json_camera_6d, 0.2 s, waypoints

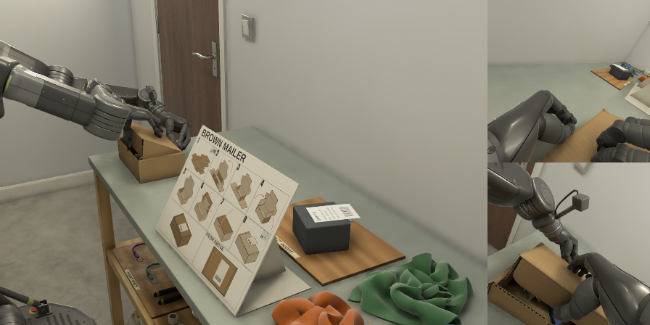R -324 -80 1848, 17 86 48, 84 -37 39, 78, tips 15 1 125, 21 94 125, 4 94 125, -12 92 121, -27 91 109. L -215 -58 1896, 9 87 -48, -99 5 -10, 0, tips 13 -41 123, 22 -49 125, 4 -50 125, -13 -51 122, -28 -53 109. Base. Camera 1571, -1 -92 -39
{"right": {"position": [-0.324, -0.080, 1.848], "rotation": [-0.512, -0.338, 0.790, 0.843, -0.375, 0.386], "gripper": 0.078, "thumb": [0.015, 0.001, 0.125], "index": [0.021, 0.094, 0.125], "middle": [0.004, 0.094, 0.125], "ring": [-0.012, 0.092, 0.121], "little": [-0.027, 0.091, 0.109]}, "left": {"position": [-0.215, -0.058, 1.896], "rotation": [0.065, -0.488, -0.870, -0.993, 0.051, -0.103], "gripper": 0.000, "thumb": [0.013, -0.041, 0.123], "index": [0.022, -0.049, 0.125], "middle": [0.004, -0.050, 0.125], "ring": [-0.013, -0.051, 0.122], "little": [-0.028, -0.053, 0.109]}, "base": [0.000, 0.000, 0.000]}

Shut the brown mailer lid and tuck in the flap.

{"right": {"position": [-0.328, -0.074, 1.848], "rotation": [-0.512, -0.336, 0.791, 0.849, -0.340, 0.405], "gripper": 0.063, "thumb": [0.015, 0.009, 0.125], "index": [0.021, 0.089, 0.126], "middle": [0.004, 0.092, 0.125], "ring": [-0.012, 0.088, 0.121], "little": [-0.028, 0.090, 0.109]}, "left": {"position": [-0.215, -0.057, 1.896], "rotation": [0.065, -0.488, -0.871, -0.993, 0.053, -0.104], "gripper": 0.000, "thumb": [0.014, -0.043, 0.122], "index": [0.023, -0.051, 0.125], "middle": [0.004, -0.049, 0.124], "ring": [-0.013, -0.051, 0.122], "little": [-0.028, -0.053, 0.109]}, "base": [0.000, 0.000, 0.000]}
